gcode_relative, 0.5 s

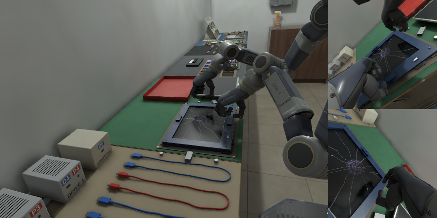R 530 -148 49, 1 -5 -100, 95 30 0, 11, tips 18 28 107, 18 66 108, 6 43 74, -10 40 65, -21 39 59. L 401 11 42, 0 0 -100, -100 7 0, 11, tips 17 -28 106, 18 -65 107, 6 -43 74, -10 -40 66, -21 -39 59. Base. Camera 355 759 444, 34 -84 -42, -94 -33 -10

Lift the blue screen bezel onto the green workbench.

T1 G91 G1 X52.5 Y91.9 Z-0.1 A1.7 B0.5 C-10.4 S11.2
T1 M100 (little) -0.4 0.1 1.1
T2 G91 G1 X0.6 Y0.9 Z-3.9 A-0.1 B-0.3 C2.9 S11.2
